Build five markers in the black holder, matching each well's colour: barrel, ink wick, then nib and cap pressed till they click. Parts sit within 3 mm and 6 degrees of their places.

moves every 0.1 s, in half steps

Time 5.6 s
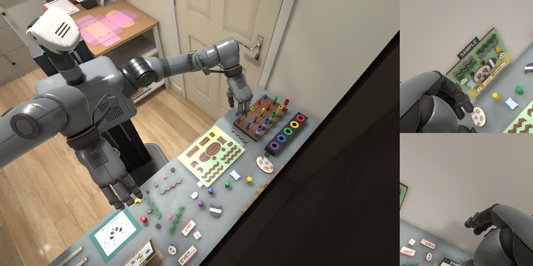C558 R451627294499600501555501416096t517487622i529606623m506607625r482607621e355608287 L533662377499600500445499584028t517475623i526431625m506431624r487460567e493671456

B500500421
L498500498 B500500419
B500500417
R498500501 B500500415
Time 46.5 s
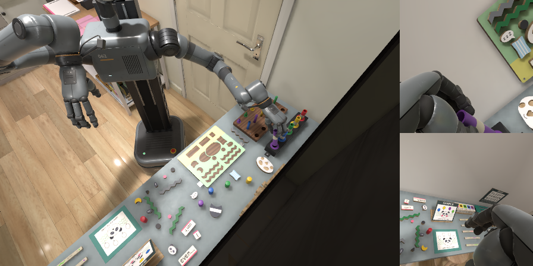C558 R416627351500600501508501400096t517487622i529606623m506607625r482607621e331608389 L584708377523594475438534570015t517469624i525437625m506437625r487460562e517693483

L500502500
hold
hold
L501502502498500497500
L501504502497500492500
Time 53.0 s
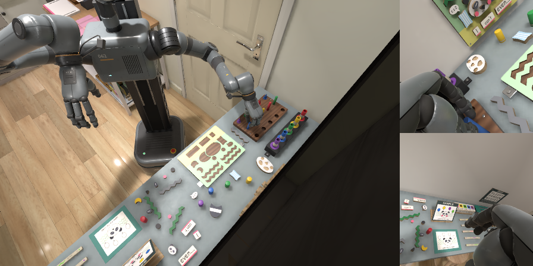C558 R416627351500600501508501400096t517487622i529606623m506607625r482607621e331608389 L560721401501600500446500584006t517465624i524442625m506443625r487460567e510690501

Lt500494498i500502499m500503499r500500498
Li500501499r500500497
Lm500503499r500500497
Lr500500497
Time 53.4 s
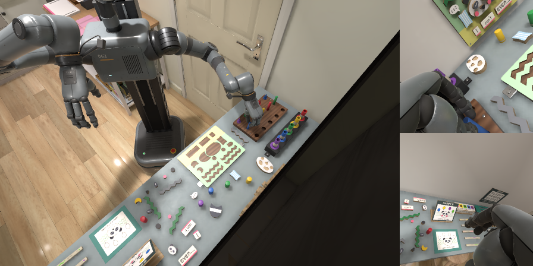C558 R416627351500600501508501400096t517487622i529606623m506607625r482607621e331608389 L560721401501600500446500584005t517465624i524443625m506444625r487460564e510690501

L500498500
L500488500
L500470500
L506444498
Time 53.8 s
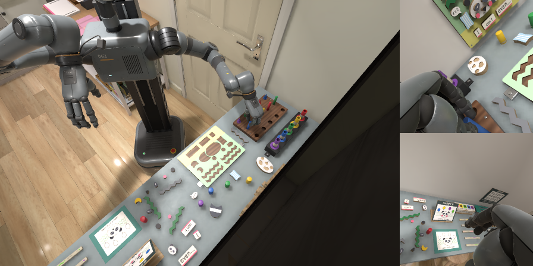C558 R416627351500600501508501400096t517487622i529606623m506607625r482607621e331608389 L561718401501600500445500584005t517465624i524443625m506444625r487460562e510689501

L513424493
L534426485494494495500
L555442477486486491500
L572454470482482486500
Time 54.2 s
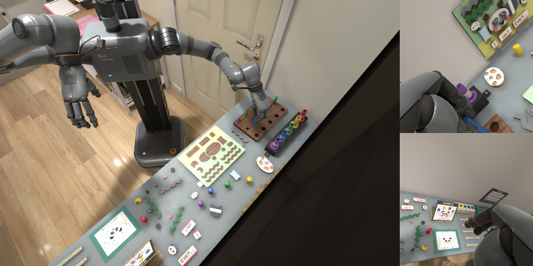C558 R416627351500600501508501400096t517487622i529606623m506607625r482607621e331608389 L568704398504600495442506581005t517465624i524443625m506444625r487460562e515686496

L580456467483482483500
L583458467483482483500e523494464
L581458466481482484500
L568468471484484485500
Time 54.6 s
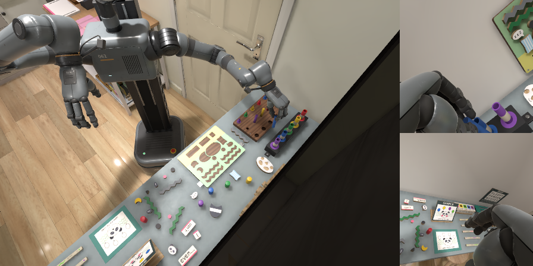C558 R416627351500600501508501400096t517487622i529606623m506607625r482607621e331608389 L584696391516598485434521572005t517465624i524443625m506444625r487460562e520686488

L554482478488486487500
L535502487491492491500
L517520493
L508520497
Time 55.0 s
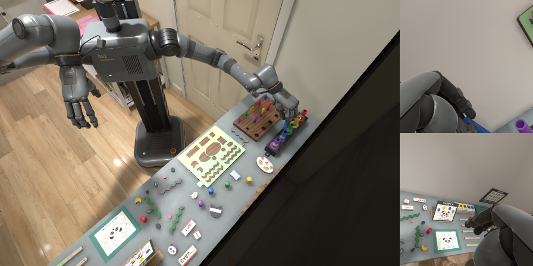C558 R416627351500600501508501400096t517487622i529606623m506607625r482607621e331608389 L594694386524595479430532564005t517465624i524443625m506444625r487460562e521687483

L502508499
hold
hold
L498502501497500492500
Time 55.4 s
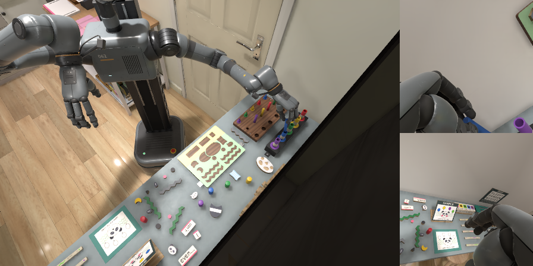C558 R416627351500600501508501400096t517487622i529606623m506607625r482607621e331608389 L595695386524595479431532564005t517465624i524443625m506444625r487460562e521687483

L498504501493500487500
L498508501496500491500
L498508501t502494498r500499499
L500508500
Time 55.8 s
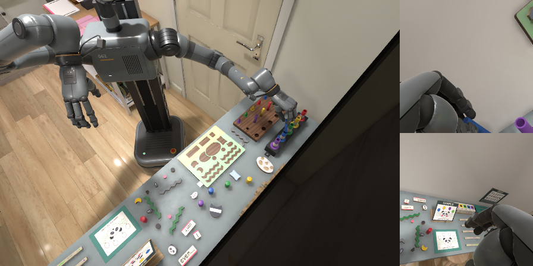C558 R416627351500600501508501400096t517487622i529606623m506607625r482607621e331608389 L595697386530592477433538563005t517465624i524442625m506444625r487459562e518690484

L501508502
L498506504
L495504504
L503504498506498508500t500495499i500503499
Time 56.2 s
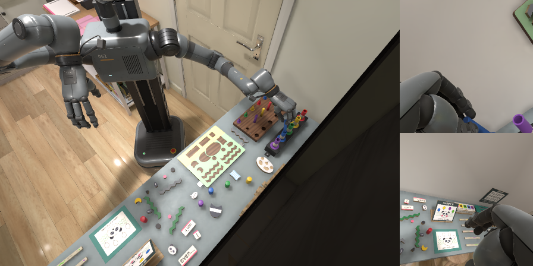C558 R416627351500600501508501400096t517487622i529606623m506607625r482607621e331608389 L594698387530592477433538563005t518464624i524442625m506444625r487459561e518691485

L512506489515498517500
L517510483521500522500
L519512481521500522500
L513506488513500515500
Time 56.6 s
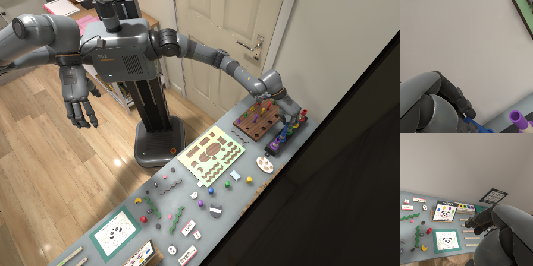C558 R416627351500600501508501400096t517487622i529606623m506607625r482607621e331608389 L597701384516598489428519567005t518465624i524442625m506444625r487459561e525683478

hold
hold
hold
hold
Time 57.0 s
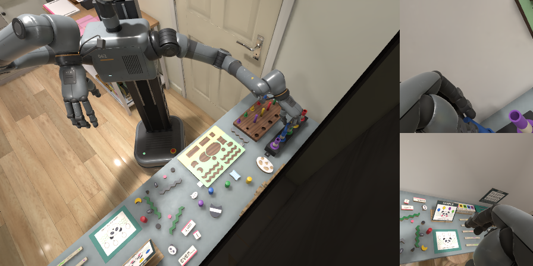C558 R416626351500600501508501400096t517487622i529606623m506607625r482607621e331608389 L597701384514599491428516567005t518465624i524442625m506444625r487459561e526682476

hold
L505512496506500505500
L508524494510500510500t499495499
L506534495506500508500
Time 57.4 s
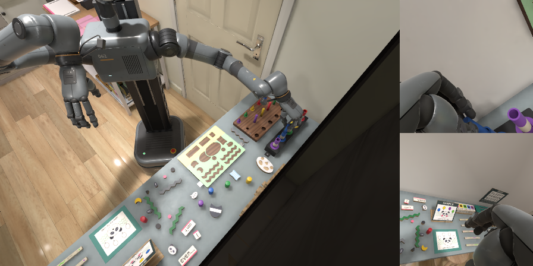C558 R416627351500600501508501400096t517487622i529606623m506607625r482607621e331608389 L598702383511599494427512568005t518465624i524442625m506444625r487459561e527681474

L503538498502500503500
L500534500
L500526500t500496499i500502499m500502499e496504505
L498516501t500499500i500501500m500501500
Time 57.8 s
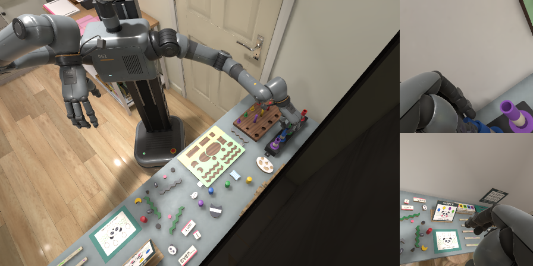C558 R416627351500600501508501400096t517487622i529606623m506607625r482607621e331608389 L599710383508600496427509568005t517465624i524443625m506444625r487459561e526682473

L500506500t500501500i500499500m500499500
L500502500t500501500i500498500m500499500
Lt500502500i500498500m500498500
Lt500503500i500497500m500497500
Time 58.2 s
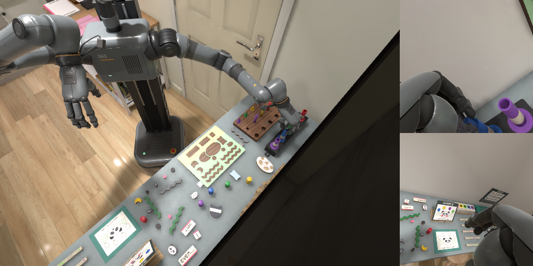C558 R416627351500600501508501400096t517487622i529606623m506607625r482607621e331608389 L599712383508600496427509568009t517467624i525441625m506442625r487459561e526682474

Lt500505500i501495500m500494500r500500501
Lt500505499i501494499m500493499r500501503
Li500496500r500501504
L498494501r500501504
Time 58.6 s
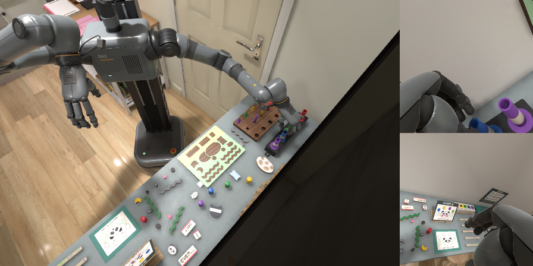C558 R416627351500600501508501400096t517487622i529606623m506607625r482607621e331608389 L599712383509600496427509568020t517472624i525435624m506435625r487460564e526682474

L496480505
L489472525
L475480558502500503500
L464490583505500506500
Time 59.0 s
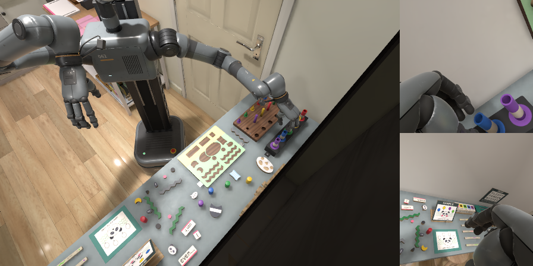C558 R416627350500600501508501400096t517487622i529606623m506607625r482607621e331608389 L597708387508600496427509568021t517472623i525434625m506434624r487460566e525682479

L458496592503500508500
L458502595503500508500
L458504595503500508500
L459508589505500506500t500499500
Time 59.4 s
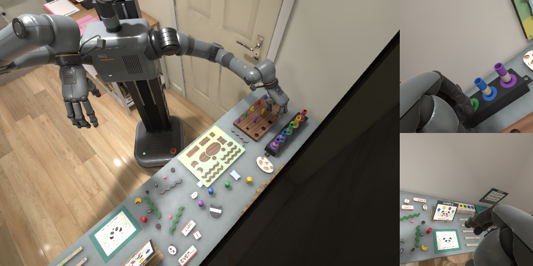C558 R416627351500600501508501400096t517487622i529606623m506607625r482607621e331608389 L587707409503600498427504568021t517472623i525435625m506434624r487460566e516686495

L464516580504500505500e454504563
L475532560504500505500
L486552532
L495560511t500496500i500505500m500505500
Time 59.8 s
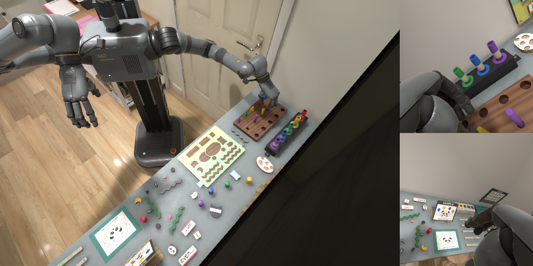C558 R416626351500600501508501400096t517487622i529606623m506607625r482607621e331608389 L581712422501600500426501568021t517472623i525435625m506434624r487460566e508688505

L500552503
L499534498t500498500i500502500m500501500
Lt500496499i500502499m500501499r500499498
L500502500t500499500m500501500r500500501
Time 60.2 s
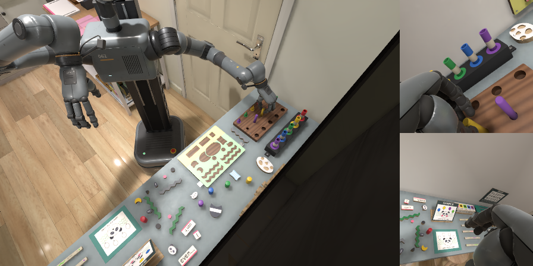C558 R416627351500600501508501400096t517487622i529606623m506607625r482607621e331608389 L581721422500600500426500568013t517468623i525439625m506438624r487460566e506690505

Lt500497499i500502499m500502499r500500499
Lm500502500r500500498
Li500501500m500501500r500500497
Lt500502501i500499501m500500501r500500502
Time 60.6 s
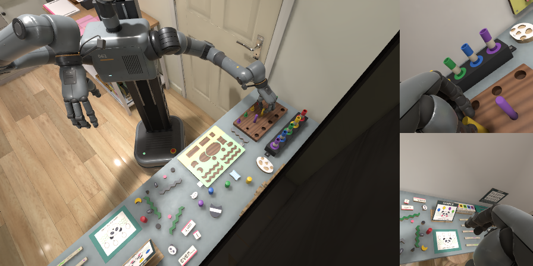C558 R416627351500600501508501400096t517487622i529606623m506607625r482607621e331608389 L581721422500600500426500568008t517465622i525440624m506440624r487460564e506690505

L500498500498500501500t500499501i500502501m500504501
L502496499t500498501i500504500
Lt500496500i499505500m500505500
Lt500501500i499506500m500501499
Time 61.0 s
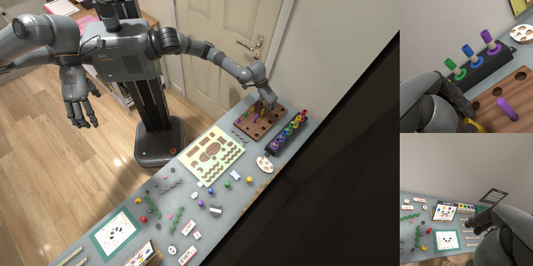C558 R416627351500600501508501400096t517487622i529606623m506607625r482607621e331608389 L581721422500600500426500568006t517466624i524443625m506443625r487460567e506690505

Lt500496499i500501500m500503499
L500498500t501494499i500500499r500500497
L500484500500502500500t501492498i500501499m500503499
L500466500r500500497
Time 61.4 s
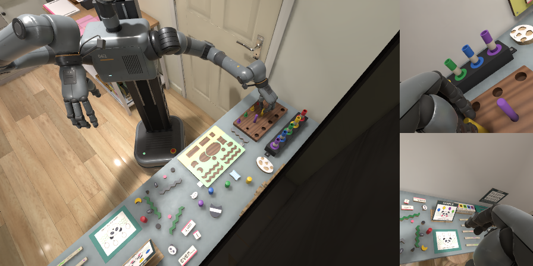C558 R416627351500600501508501400096t517487622i529606623m506607625r482607621e331608389 L581720422500600500427500568005t517465624i524443625m506443625r487460564e506690505

L511444495498498497500t500495499i500503499r500500497
L527428486495494494500
L550428476493488487500
L568438468490484483500
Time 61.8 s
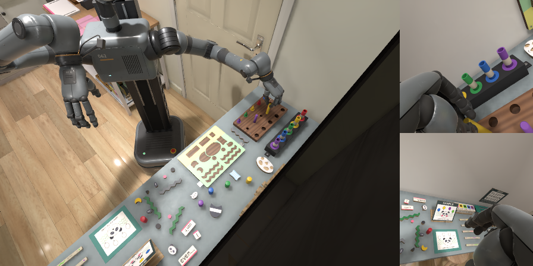C558 R416626351500600501508501400096t517487622i529606623m506607625r482607621e331608389 L587706419505600497424506565005t517465624i524443625m506443625r487460562e512687501

L576444462488482479500
L578444461486482478500
L577446464485482476500
L573452464486482478500
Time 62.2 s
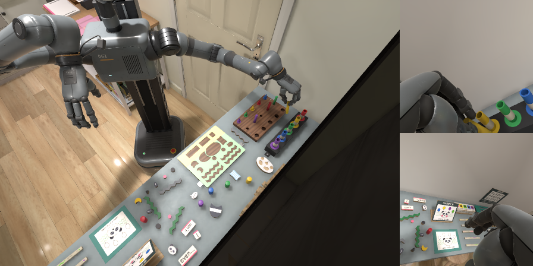C558 R416627351500600501508501400096t517487622i529606623m506607625r482607621e331608389 L603695412519598490419521554005t517465624i524443625m506443625r487460562e519685491

L559474472490486483500
L542498479493492487500e510500476
L523520488495496494500e500506490
L509528496
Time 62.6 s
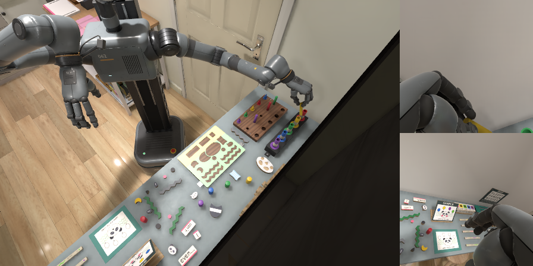C558 R416627351500600501508501400096t517487622i529606623m506607625r482607621e331608389 L615692406530594486417533545005t517465624i524443625m506443625r487460562e522685485

L500522500
L498508501
hold
hold
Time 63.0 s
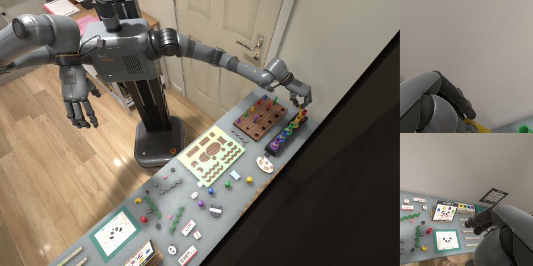C558 R416627351500600501508501400096t517487622i529606623m506607625r482607621e331608389 L615695406531594485417534545005t517465624i524443625m506443625r487460562e521686485

L502506499504500502500
L500512497506500505500
L500512497
L500508500
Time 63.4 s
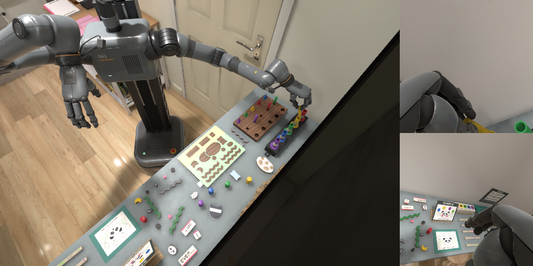C558 R416627351500600501508501400096t517487622i529606623m506607625r482607621e331608389 L615698405528595488417531546005t517465624i524443625m506443625r487460562e522685484

L497506502
L495504504501500502500
L503504498505500511500
L514506492510498520500
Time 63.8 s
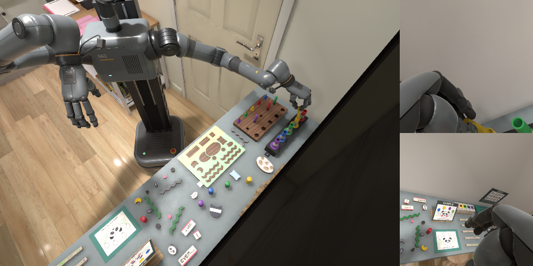C558 R416626351500600501508501400096t517487622i529606623m506607625r482607621e331608389 L615699406525596489416527546005t517465624i524443625m506443625r487460562e522685484

L523510488513498525500
L523512488514500527500
L514506492510500517500
hold
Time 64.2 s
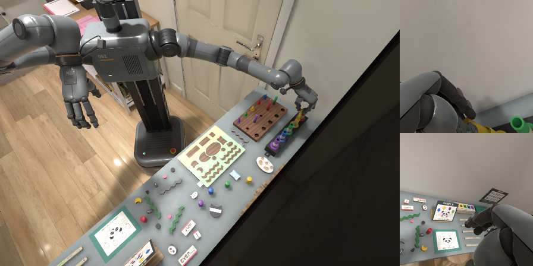C558 R416627351500600501508501400096t517487622i529606623m506607625r482607621e331608389 L619701403508600499412508547005t517465624i524443625m506443625r487460562e529677475

hold
L500498503
hold
L502502499501500502500
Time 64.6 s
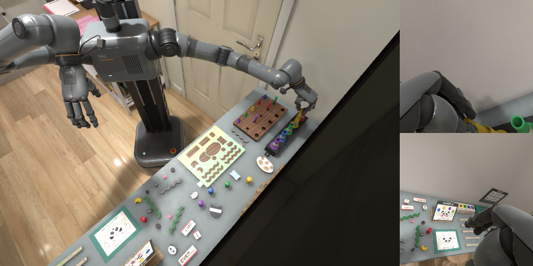C558 R416627351500600501508501400096t517487622i529606623m506607625r482607621e331608389 L618701404508600499412508547005t517465624i524443625m506443625r487460562e529676475

L508512497503500510500
L512522496505500516500
L509530496504500512500
L503536498t501494498r500499500
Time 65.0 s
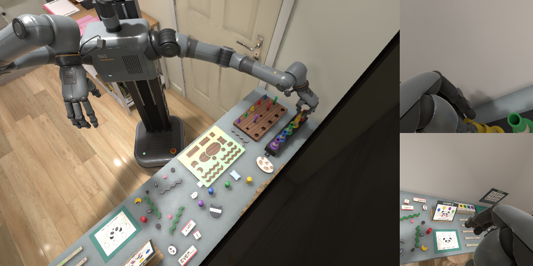C558 R416627351500600501508501400096t517487622i529606623m506607625r482607621e331608389 L620707403499600502412499548005t517465624i524443625m506443625r487460562e531674470

L500532500
L498522501t501496498i500502499m500502499
L498514501t500499500i500501500m500501500
L500508500t500501500i500499500m500499500r500501500
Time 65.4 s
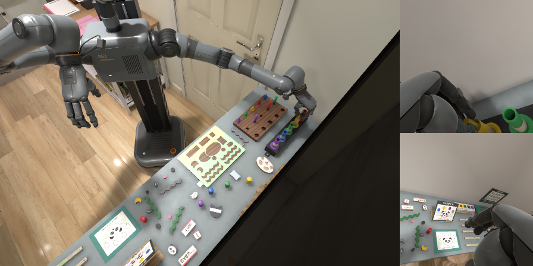C558 R416627351500600501508501400096t517487622i529606623m506607625r482607621e331608389 L620711403500600501412499548006t517465624i524443625m506443625r487459562e530676470

Lt500501500m500498500
L500500500t500502500i500498500m500498500
Lt500503500i500497500m500497500
Lt500505500i501494500m500494500r500500501
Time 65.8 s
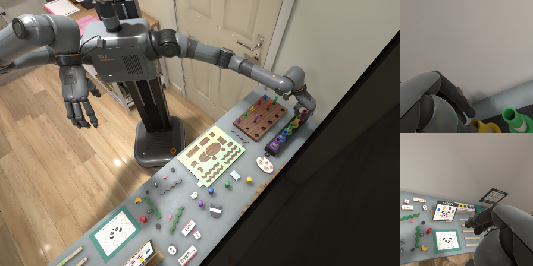C558 R416627351500600501508501400096t517487622i529606623m506607625r482607621e331608389 L620711403500600501412499548012t517468624i525440625m506440625r487460562e530676469

Lt500505500i501493500m500493500r500500503
Lt500503500m500496500r500500504
L498494501i500498500m500498499
L495480504m500500499r500500502
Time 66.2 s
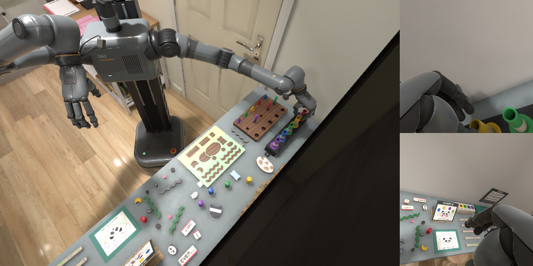C558 R416627351500600501508501400096t517487622i529606623m506607625r482607621e331608389 L620710403500600501412499548021t517472624i525434625m506435625r487460565e530676470

L480476517500502500500
L458484541500504500500r500500501
L441498562500506500500e470526584
L433504571498508501500
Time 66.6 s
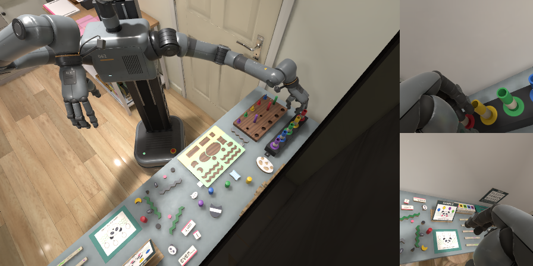C558 R416627351500600501508501400096t517487622i529606623m506607625r482607621e331608389 L610708413500600501414500550021t517472624i525434625m506435624r487460567e526679481

L431508572498508501500
L431512572500506500500
L435514567500506500500
L443518558500508503500
